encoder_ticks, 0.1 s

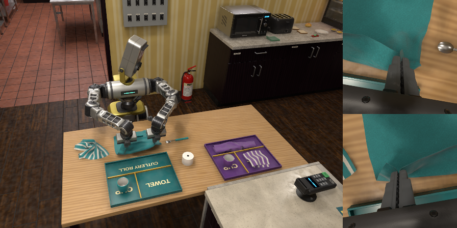R joints 102 10 -99 49 -63 108 -139, 505 -93 81, -35 0 -93, 0 100 0, 1. L joints 104 8 -105 48 122 -106 40, 504 82 81, -36 0 -93, 0 100 0, 2. Torso joints 289. Base. Camera 1707 -229 1178, -77 26 -58, 29 95 4
3205,2164,921,2606,1327,3282,462,1,3231,2137,852,2591,3436,838,2503,2,289,0,0,2048

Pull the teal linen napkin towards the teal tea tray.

3181,2119,909,2511,1308,3287,409,3,3200,2095,846,2496,3416,832,2451,3,289,0,0,2048
